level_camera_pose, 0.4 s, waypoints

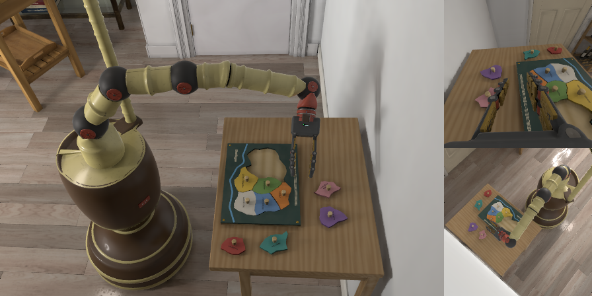R 176 1149 837, -13 56 -82, -99 -1 15, 44. Camera 1239, -6 77 64, 100 8 0
R544787459487556418401499515044

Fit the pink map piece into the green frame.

R567791458512556418401499485083
